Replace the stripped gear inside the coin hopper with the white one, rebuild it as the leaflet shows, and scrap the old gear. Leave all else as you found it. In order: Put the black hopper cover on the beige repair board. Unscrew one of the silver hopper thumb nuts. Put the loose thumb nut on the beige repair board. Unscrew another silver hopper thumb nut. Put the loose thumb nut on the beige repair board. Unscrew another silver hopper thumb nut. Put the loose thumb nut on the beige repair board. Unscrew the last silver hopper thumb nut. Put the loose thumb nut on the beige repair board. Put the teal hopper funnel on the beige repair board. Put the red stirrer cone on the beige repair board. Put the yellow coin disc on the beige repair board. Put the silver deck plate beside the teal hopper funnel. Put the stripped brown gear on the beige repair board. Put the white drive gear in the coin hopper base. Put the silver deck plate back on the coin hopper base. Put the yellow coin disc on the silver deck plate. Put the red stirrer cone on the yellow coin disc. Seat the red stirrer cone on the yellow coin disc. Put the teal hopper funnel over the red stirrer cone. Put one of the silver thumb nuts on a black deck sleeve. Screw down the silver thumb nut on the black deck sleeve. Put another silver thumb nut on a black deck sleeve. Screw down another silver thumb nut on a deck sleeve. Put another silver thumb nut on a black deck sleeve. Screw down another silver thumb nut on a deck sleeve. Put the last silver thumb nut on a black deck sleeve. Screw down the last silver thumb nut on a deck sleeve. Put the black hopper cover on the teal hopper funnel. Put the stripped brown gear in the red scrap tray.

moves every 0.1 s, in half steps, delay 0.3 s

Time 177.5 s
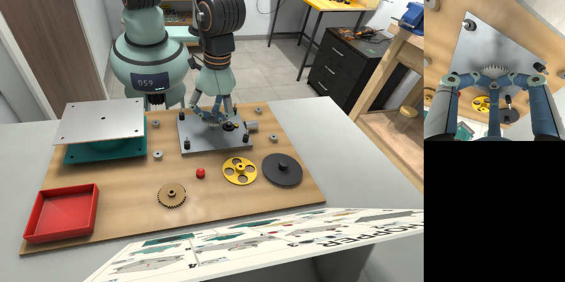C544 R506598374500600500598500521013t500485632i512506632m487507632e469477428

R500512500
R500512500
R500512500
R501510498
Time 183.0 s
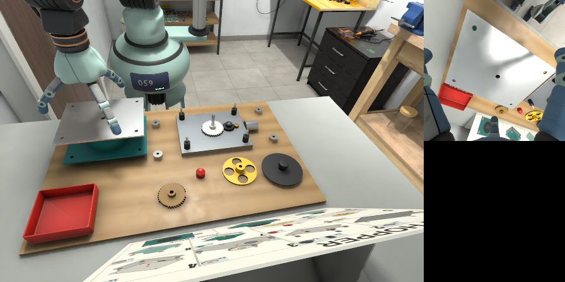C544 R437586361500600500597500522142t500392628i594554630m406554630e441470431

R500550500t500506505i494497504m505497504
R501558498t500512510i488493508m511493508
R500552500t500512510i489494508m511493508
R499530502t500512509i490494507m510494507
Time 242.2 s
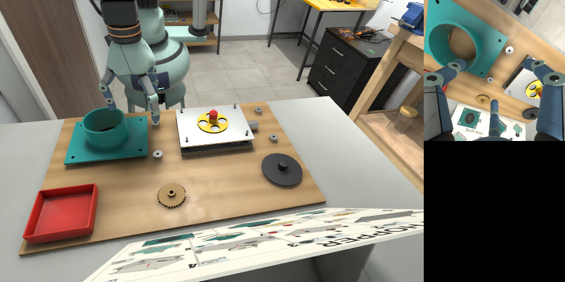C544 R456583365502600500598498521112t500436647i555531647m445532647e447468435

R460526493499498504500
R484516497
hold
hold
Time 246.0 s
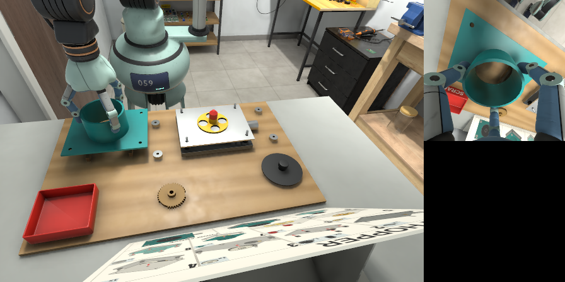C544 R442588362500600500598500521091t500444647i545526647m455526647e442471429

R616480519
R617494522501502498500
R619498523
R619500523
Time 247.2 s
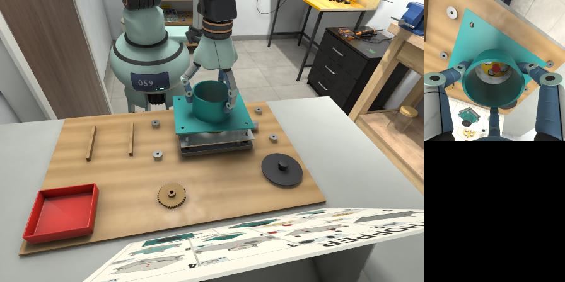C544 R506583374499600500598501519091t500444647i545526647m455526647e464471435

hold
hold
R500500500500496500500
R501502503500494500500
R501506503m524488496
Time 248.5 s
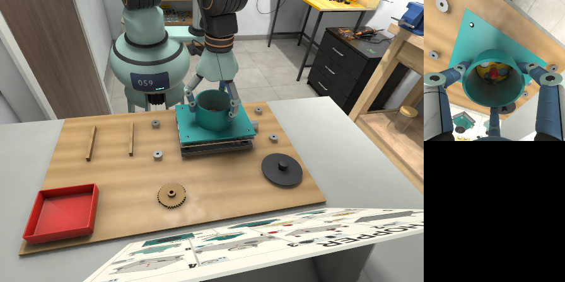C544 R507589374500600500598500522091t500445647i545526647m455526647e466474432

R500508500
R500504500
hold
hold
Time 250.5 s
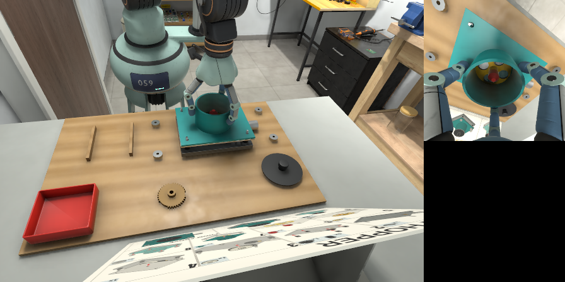C544 R506591374500600500598500522098t500441647i548528647m452528647e467475431

Ri501501500m499501500
hold
R500494500
R500470500
R498442499t500507500i495497500m504497500
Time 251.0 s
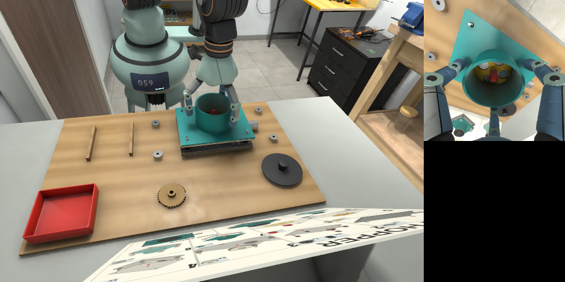C544 R506591374500600500598500522112t500436647i556532647m444532647e467475431

R492412497502498501500t500512500i490494500m510494500
R481398487502492501500t500511500i490494500m510494500
R447430463500482500500i490494500m510494500
R411474439500472500500t500503500i490494500m510494500
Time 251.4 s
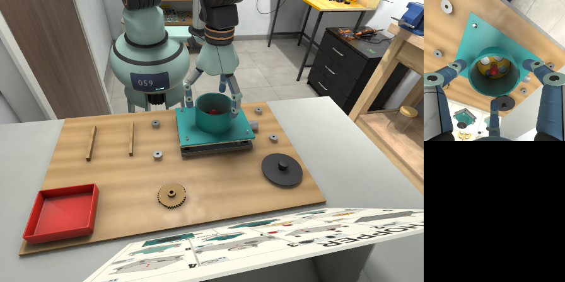C544 R506579374500600500597500523101t500443647i551530647m449530647e464471436

R394504425500466500500t500503500i490494500m510494500
R397522428499464502500t500506500i490494500m510494500
R415552440499464502500t500511500i490494500m511494500
R430584451499464502500t500512500i489494500m511494500
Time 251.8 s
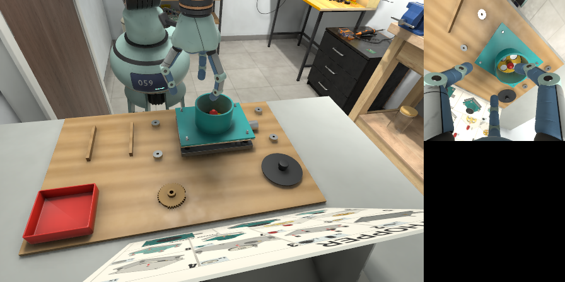C544 R489570362501600500591499541078t500449647i539522647m461522647e457470434

R452608465499468502500t500512500i489494500m511494500
R473618479497474501500t500512500i495497500m505497500
R489602490497486501500t500509500
R496576499t500505498i492496497m508496497
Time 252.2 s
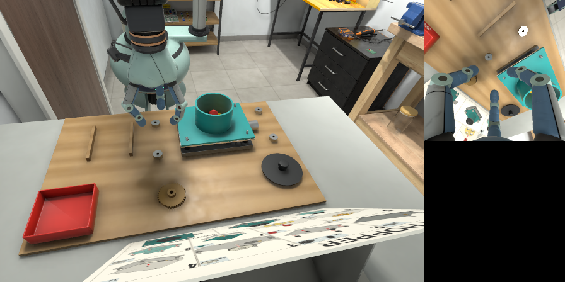C544 R475583352501600501579499561053t500461647i528516647m472516647e455475426

R499540502t500505500i498499500m502499500
Rt500506498i493496497m507496497
Rt500502501i502501501m498501501
hold
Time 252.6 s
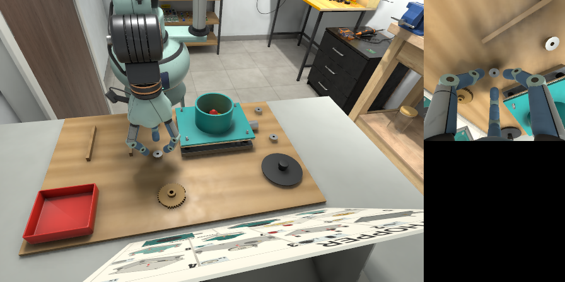C544 R472603351500600501574499568035t500472646i521512646m479512646e456483416

R500502500
R500516500
R501528498500498500500
R503528499
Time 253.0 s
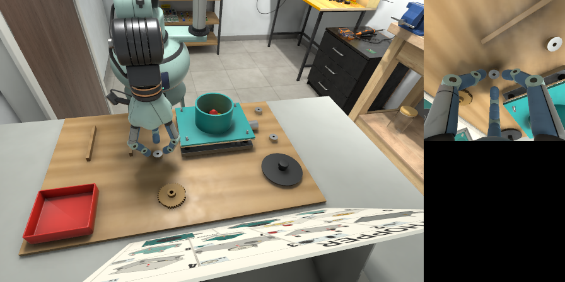C544 R472603351500600500574500568034t500475647i521512646m479512646e456484415

R503518499
R499510502
hold
R500500500
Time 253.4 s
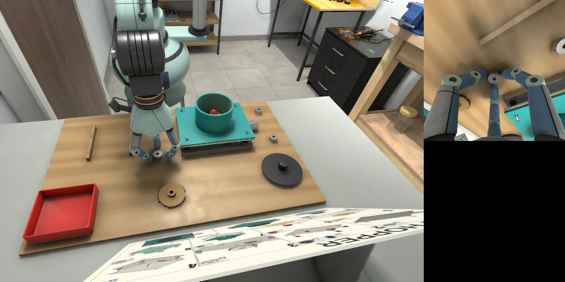C544 R473609350500600500573500568035t500474647i522513646m478513647e457487413

Rt500506500i496497500m504497500
hold
Rt500506500i496497500m504497500
Rt500506500i496498500m505498500
Rt500506500i496498500m505498500
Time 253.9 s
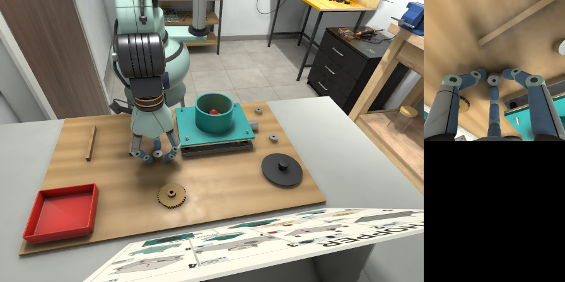C544 R472609350500600500573500568033t500476647i521512647m479512647e457487413

Rt500506500i495498500m505498500
Rt500503498i497498498m503498498
Rt500506496i491495495m508494495
Rt500510494i487492492m513491492
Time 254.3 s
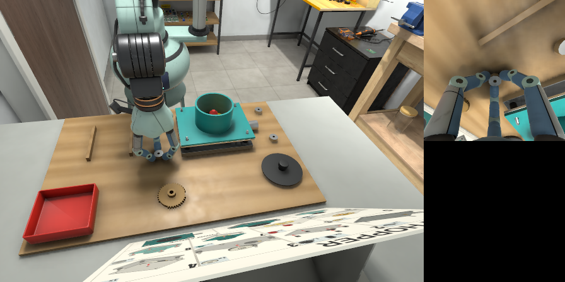C544 R472609350500600500573500568020t500484647i517510647m484510647e457487413

Rt500511495i487492493m514492492
hold
hold
R500488500
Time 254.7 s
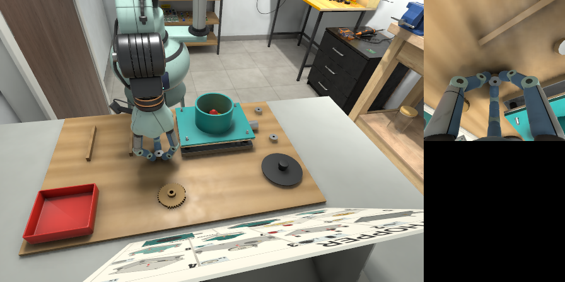C544 R472609350500600500573500568018t500485646i515509646m484509646e457487413

R500474500
R502452501500496500500
R506432502500486500500
R517412506500468500500
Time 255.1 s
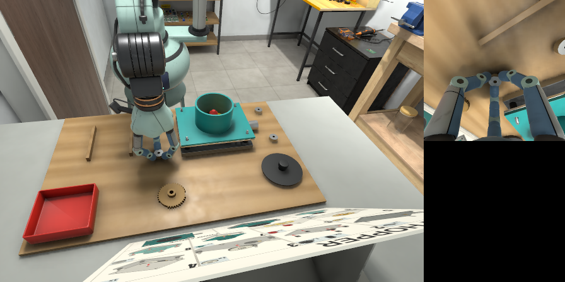C544 R472607350500600500573500568018t500485646i515508646m485509646e456485414

R532408511500454500500
R559436519500448500500
R577470523502450501500
R568500518502462501500
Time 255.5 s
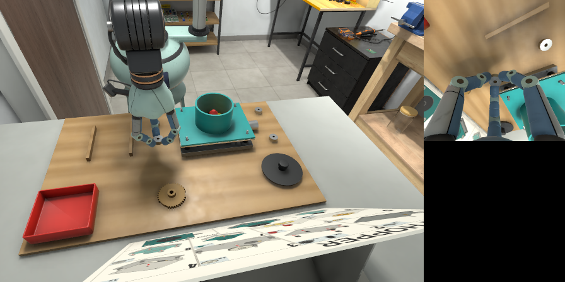C544 R475591351500600500561500580018t500485646i515508646m485509646e456478422

R542518512500476500500
R517516506i487494494
hold
R500500500
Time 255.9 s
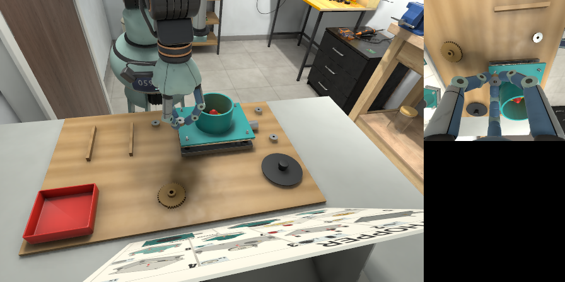C544 R489586355500600500532500595018t500485646i515508646m485509646e461478424

hold
R500502500
R500506500
R499510497
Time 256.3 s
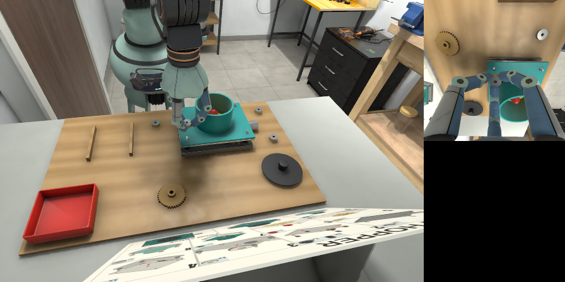C544 R490588356500600500530500596018t500485646i515509646m485509646e461478424

R499510497
R499510497
R500510500
R500510500
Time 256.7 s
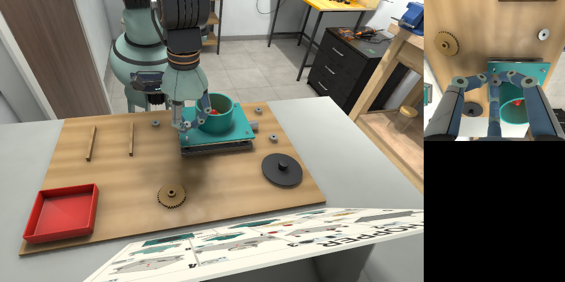C544 R490590355500600500530500595018t500485646i515509646m485509646e461479423

R500510500
R500510500
R500510500
R500510500
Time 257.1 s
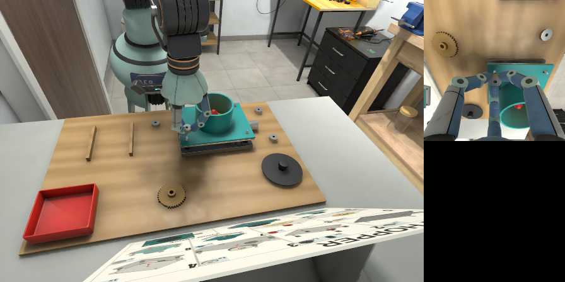C544 R490592355500600500530500595018t500485646i515509646m485509646e462479422

R500510500
R500510500
R500508500
R500508500
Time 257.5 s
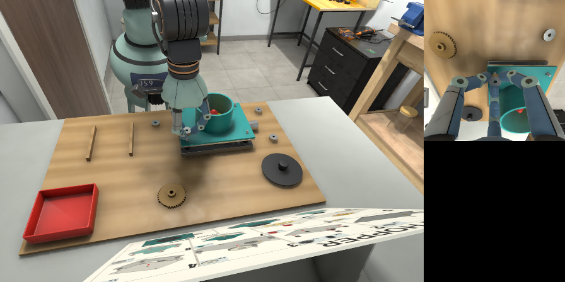C544 R490594355500600500530500595018t500485646i515509646m485509646e462480421

R500510500
R500510500
R500510500
R500510500
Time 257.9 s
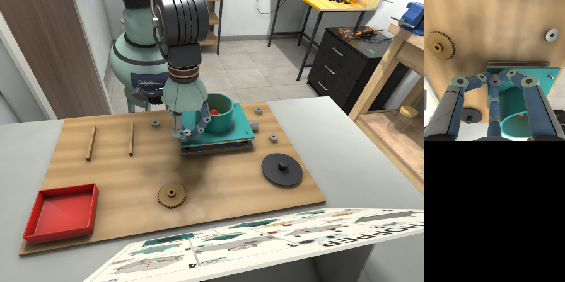C544 R490596355500600500530500595018t500485646i515509646m485509646e462481420

hold
hold
R500504500501546498500
R500502500501592498500t500509496i488495495m512493494
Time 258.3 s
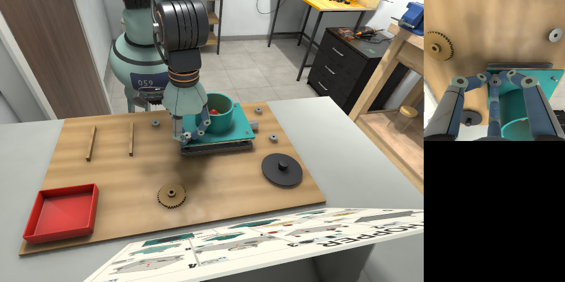C544 R490598355500600500530500595017t500485646i515509646m485509646e463482419

R500502500502610501500t500508496i489496495m510493494
R502504501502606501500t500505497i492497496m507494496
R502502501500566500500t500502499i497499499m503498499
Rt500499500i501500500m499501500
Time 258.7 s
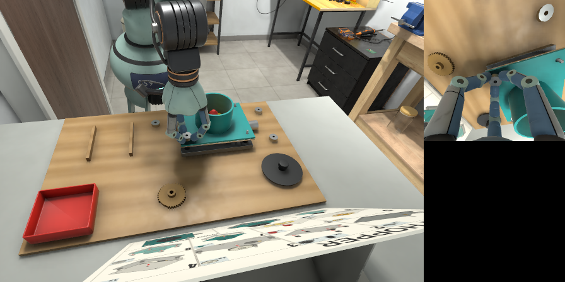C544 R490598355500600500575500566018t500485646i516509646m485509646e463482419

Rt500497500i502502500m497502500
Rt500496500i504503500m496503500
Rt500492500i505504500m494503500
Rt500494500m497501500
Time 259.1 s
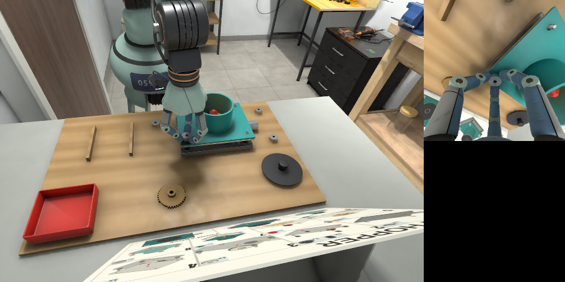C544 R490598356500600500591500542022t500483646i518509646m484510646e463482420

Ri501501500
R500498500
R500488500
R498474499500498500500t500504500i496498500m503498500
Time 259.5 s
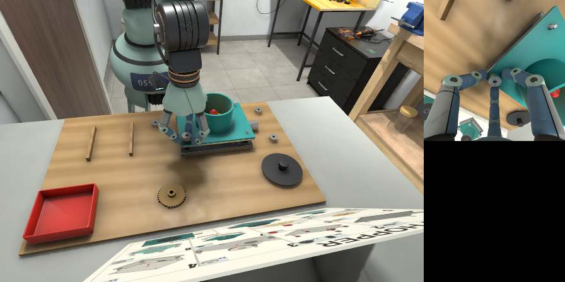C544 R490598355500600500591500542033t500476646i522512646m479512646e463482419

R498470499500486500500
R500472500500468500500t500505500i496498500m503498500
R501478503500448500500t500504500i496498500m503498500
R503486503500432500500t500504500i496498500m503498500
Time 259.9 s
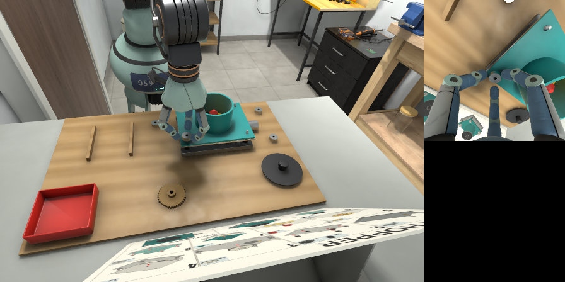C544 R490594355500600500589500546028t500478646i519511646m481511646e462480421

R501494503500424500500t500504500i496498500m503498500
R500500500500424500500t500504500i496498500m503498500
R500508500500422500500t500504500i496498500m503498500
R500514500500424500500t500504500i496498500m504498500
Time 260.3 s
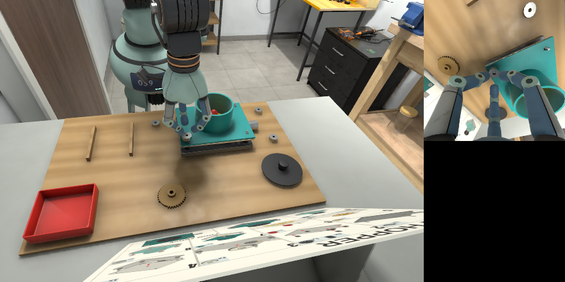C544 R490590356500600500558500582018t500483646i515509646m485509646e461479423

R500514500499424502500t500504500i496498500
R500516500499436502500t500504500i496497500m504498500
R502522501500504500500t500505500i496497500m504498500
R500524500501578498500t500505500i496497500m504498500
